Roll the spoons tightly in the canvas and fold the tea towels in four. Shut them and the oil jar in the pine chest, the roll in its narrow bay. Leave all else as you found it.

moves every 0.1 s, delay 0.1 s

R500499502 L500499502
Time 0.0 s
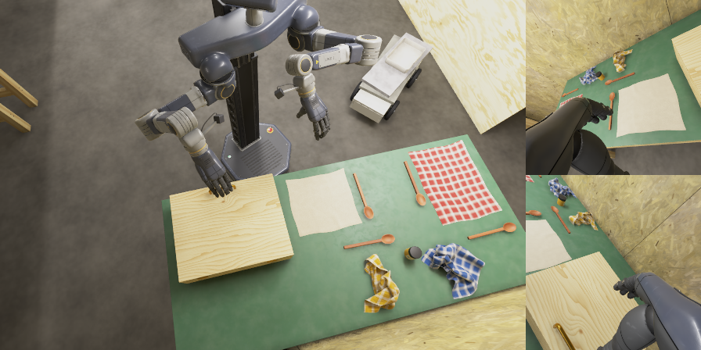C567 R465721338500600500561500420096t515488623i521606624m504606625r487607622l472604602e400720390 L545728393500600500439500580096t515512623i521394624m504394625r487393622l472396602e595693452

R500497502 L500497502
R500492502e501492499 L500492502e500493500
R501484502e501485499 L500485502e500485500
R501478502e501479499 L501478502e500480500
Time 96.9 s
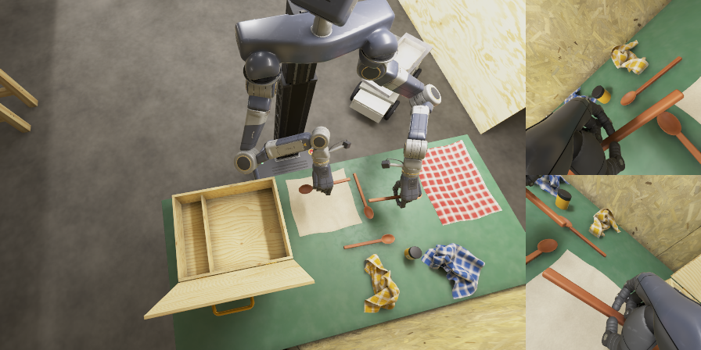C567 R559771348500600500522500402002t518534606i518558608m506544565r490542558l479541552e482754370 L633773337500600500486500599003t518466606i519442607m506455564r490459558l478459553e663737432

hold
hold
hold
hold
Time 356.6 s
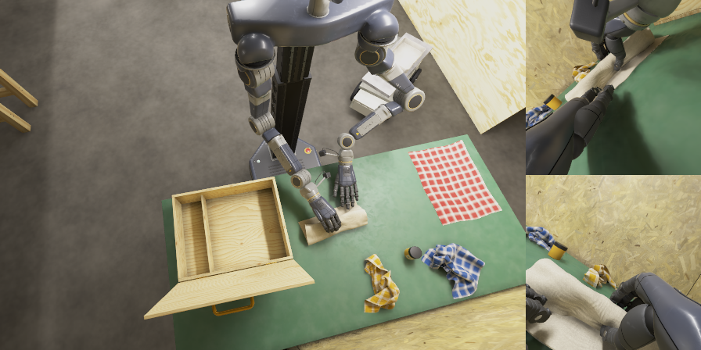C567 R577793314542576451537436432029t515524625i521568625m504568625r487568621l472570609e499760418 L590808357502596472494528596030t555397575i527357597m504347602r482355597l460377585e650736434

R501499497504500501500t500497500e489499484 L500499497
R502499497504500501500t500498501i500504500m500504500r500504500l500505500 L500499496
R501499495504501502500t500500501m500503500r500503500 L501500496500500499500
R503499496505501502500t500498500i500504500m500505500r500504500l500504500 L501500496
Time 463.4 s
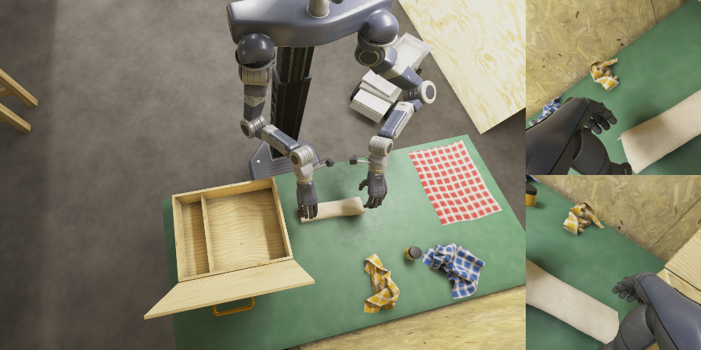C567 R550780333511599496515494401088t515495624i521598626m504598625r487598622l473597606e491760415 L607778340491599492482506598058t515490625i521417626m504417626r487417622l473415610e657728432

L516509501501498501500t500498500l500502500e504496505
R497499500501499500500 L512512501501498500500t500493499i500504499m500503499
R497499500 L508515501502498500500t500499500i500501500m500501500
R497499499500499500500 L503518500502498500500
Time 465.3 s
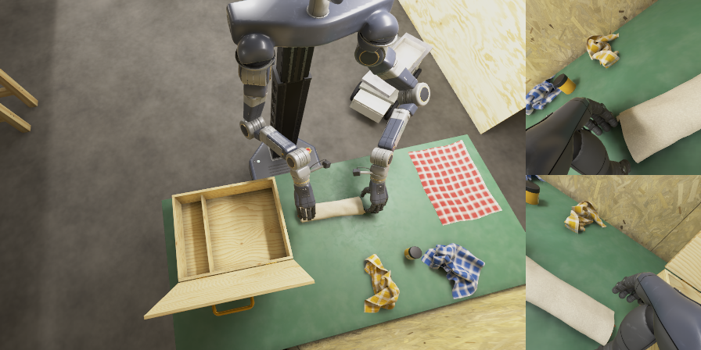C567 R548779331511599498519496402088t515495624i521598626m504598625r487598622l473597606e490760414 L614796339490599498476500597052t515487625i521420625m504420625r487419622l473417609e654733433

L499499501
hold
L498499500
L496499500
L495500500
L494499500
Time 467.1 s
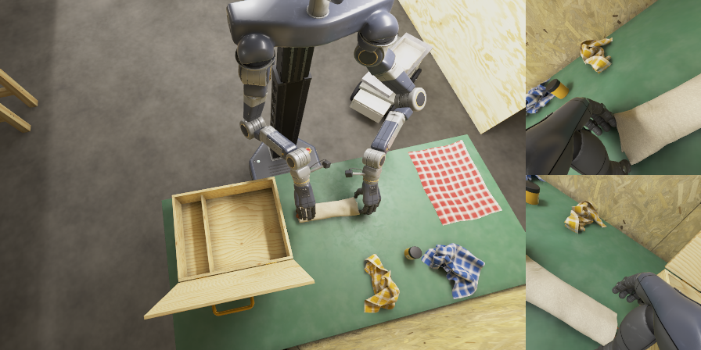C567 R548779331511599498519496402088t515495624i521598626m504598625r487598622l473597606e490760414 L606796338490599498476500597052t515487625i521420625m504420625r487419622l473417609e650735429

L494499500
L494499500
L494499500
L494500500
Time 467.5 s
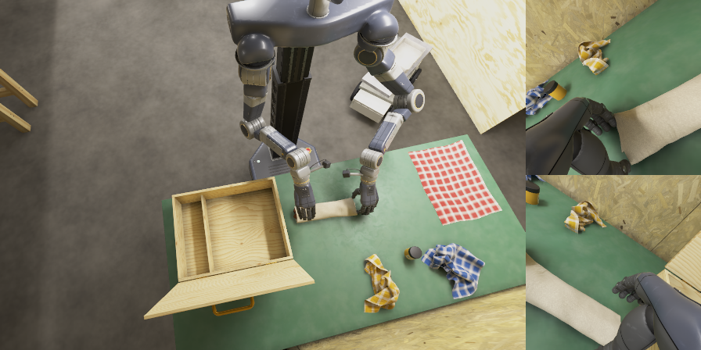C567 R548779331511599498519496402088t515495624i521598626m504598625r487598622l473597606e490760414 L604796338490599498476500597052t515487625i521420625m504420625r487419622l473417609e649736429

L494500500
L494499500
L493499500e498499495
L493499500e498499495
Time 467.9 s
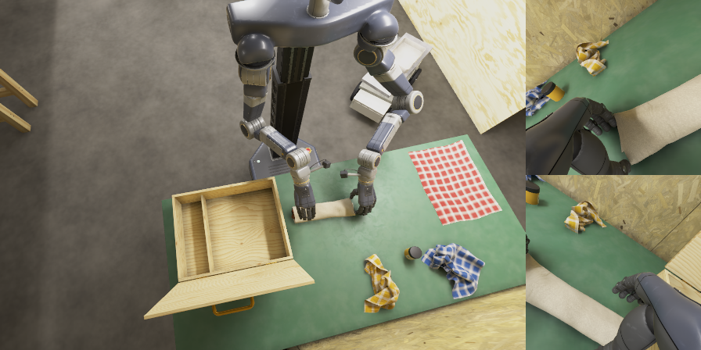C567 R548779331511599498519496402088t515495624i521598626m504598625r487598622l473597606e490760414 L601796337490599498476500597052t515487625i521420625m504420625r487419622l473417609e648737427

L494500500e498500496
L494500500e498501496
L494499500
L494499500
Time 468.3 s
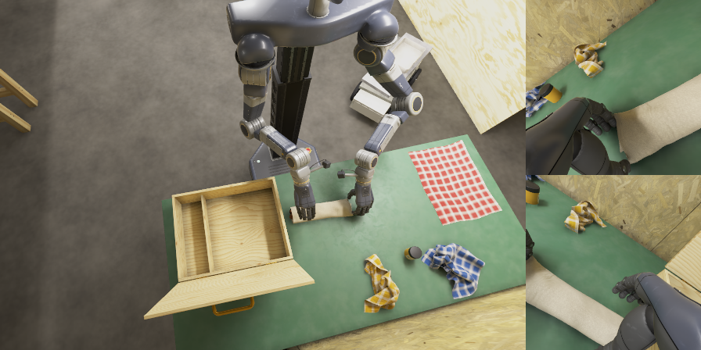C567 R548779331511599498519496402088t515495624i521598626m504598625r487598622l473597606e490760414 L599796337490599498476500597052t515487625i521420625m504420625r487419622l473417609e647737426

L494499500
L494500500
L494500499499500500500
L494499499
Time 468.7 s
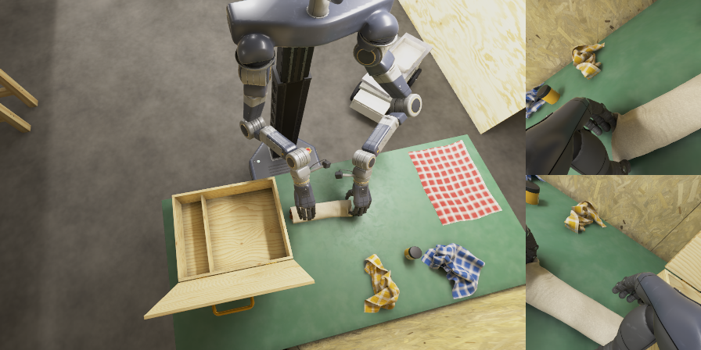C567 R548779331511599498519496402088t515495624i521598626m504598625r487598622l473597606e490760414 L596796336490599498476500597052t515487625i521420625m504420625r487419622l473417609e646737424

L494499500
L494499501
L494500500
L494500500
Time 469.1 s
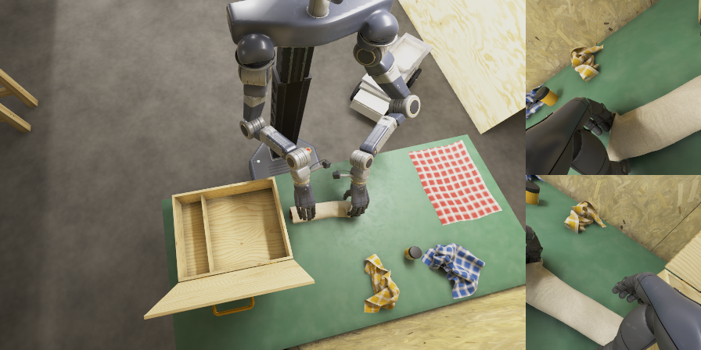C567 R548779331511599498519496402088t515495624i521598626m504598625r487598622l473597606e490760414 L593796336490599497476500597052t515487625i521420625m504420625r487419622l473417609e644738423

L494500500
L495499500
hold
hold
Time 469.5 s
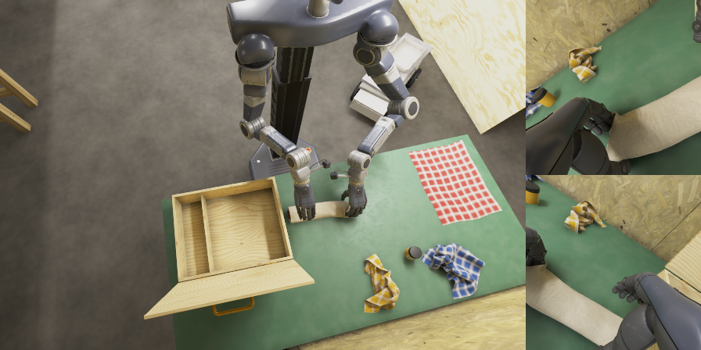C567 R548779331511599498519496402088t515495624i521598626m504598625r487598622l473597606e490760414 L592796336490599497476500597052t515487625i521420625m504420625r487419622l473417609e643739422

hold
L504499502
L509499503
L515498504e509494505
L519498505501500499500
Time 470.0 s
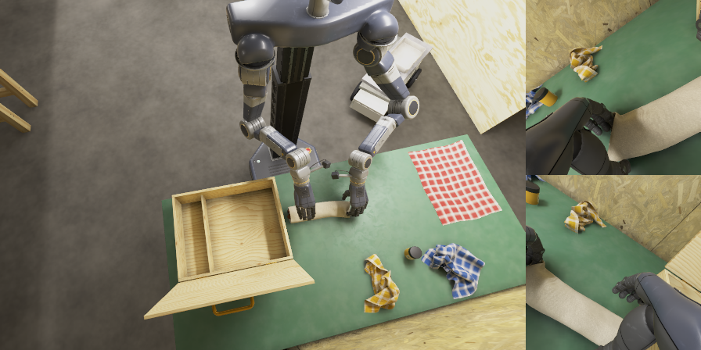C567 R548779331511599498519496402088t515495624i521598626m504598625r487598622l473597606e490760414 L594796336490599497476500597052t515487625i521420625m504420625r487419622l473417609e646738424

L520497505
L519495505500500500500
L518492506
L516490506
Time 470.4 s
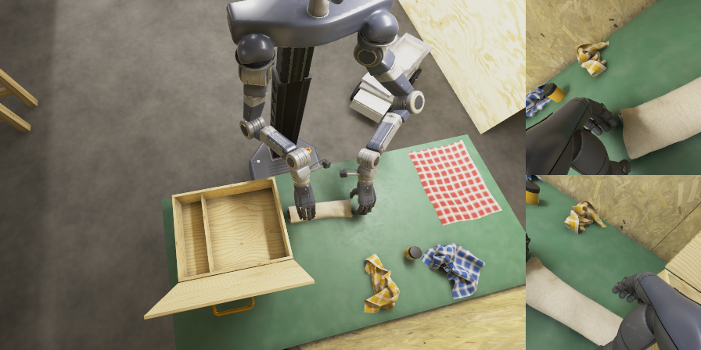C567 R548779331511599498519496402088t515495624i521598626m504598625r487598622l473597606e490760414 L602795338490599498476500597052t515487625i521420625m504420625r487419622l473417609e649736428

L513487506499502499500
L510484506499503499500
L507481506499504499500e512487505
L506480506498504498500e512486504
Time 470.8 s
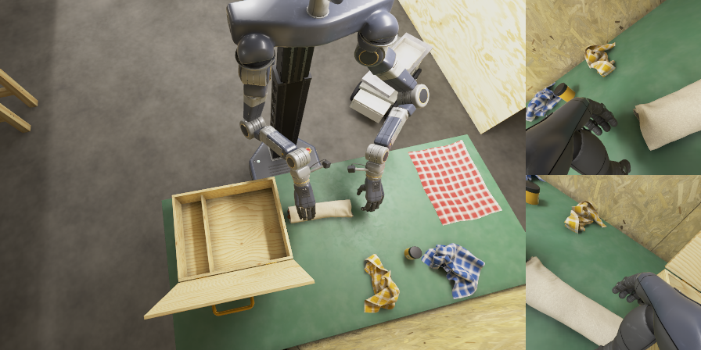C567 R548779331511599498519496402088t515495624i521598626m504598625r487598622l473597606e490760414 L608790340491600497478501598052t515487625i521420625m504420625r487419622l473417609e653733432

L505480506498504498500
L505479506498504499500
L504479506498504499500
L504480506498504499500
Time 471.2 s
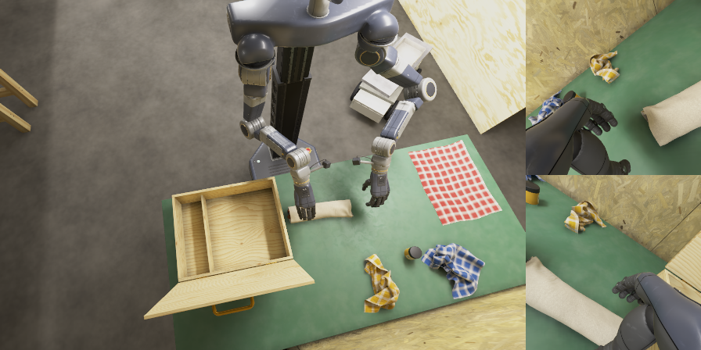C567 R548779331511599498519496402088t515495624i521598626m504598625r487598622l473597606e490760414 L611780343493600494485505599052t515487625i521420625m504420625r487419622l473417609e659726436

L503483505499504499500
L503488503499502499500
L501494502
hold
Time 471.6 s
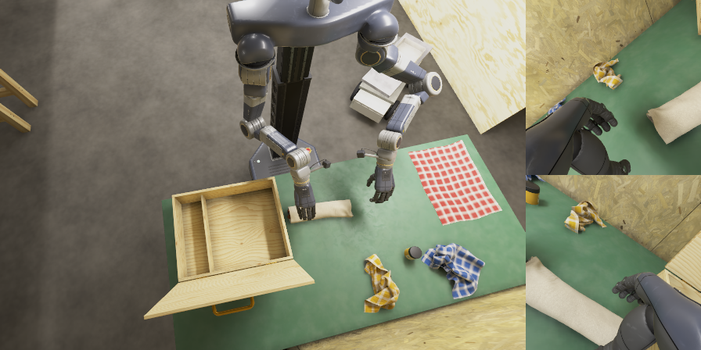C567 R548779331511599498519496402088t515495624i521598626m504598625r487598622l473597606e490760414 L613774344494600492489507599052t515487625i521420625m504420625r487419622l473417609e661723437

L499499501
hold
R500501501t500499500i500501500m500502500r500502500l499503499
R505504500501501501500 L499500501500501500500
R510508499t500498500i500502500m500503500r500503500l500504498
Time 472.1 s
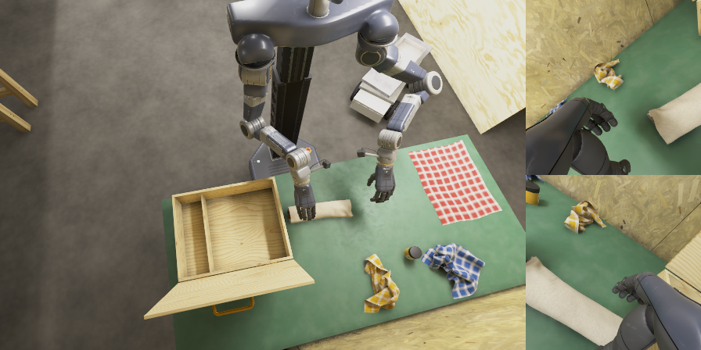C567 R549780331511599499518497402090t515494624i521599626m504599625r487600622l472599605e490760413 L613773344494600492490507599052t515487625i521420625m504420625r487419622l473417609e661723437

R512511498501501501500l500502499 L500499501500500500500
R512511498501501501500t500497500i500502500m500502500r501503500l500502499
R513510498501501501500t500498500 L499499501
R512510498i500501500m500501500
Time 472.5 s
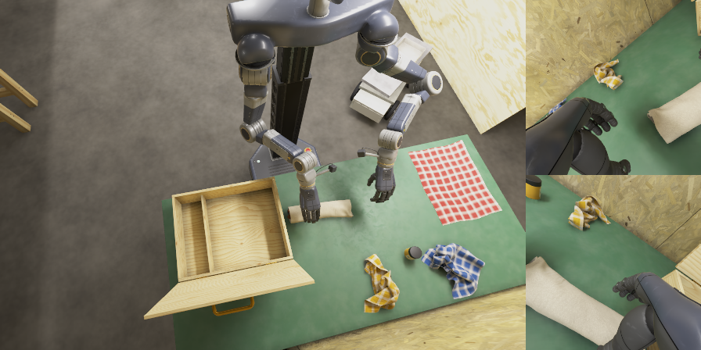C567 R555785330509600500517499401096t515491624i521602625m504602625r488603622l472601604e491759408 L613773344494600492490507599052t515487625i521420625m504420625r487419622l473417609e661723438

R508512500501501500500
R504514501
R503516500
R502516500
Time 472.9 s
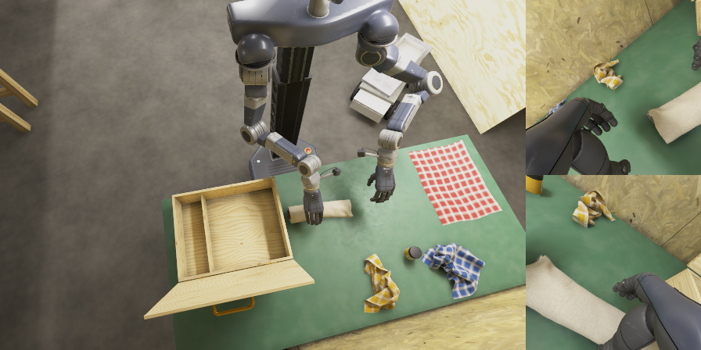C567 R558790330509600501516500401096t515491624i521602625m504602625r488603622l472602604e491759406 L613773344494600492490507599052t515487625i521420625m504420625r487419622l473417609e661723438

R502515500
R503514501500501500500
R502509501
R500502501500500500500
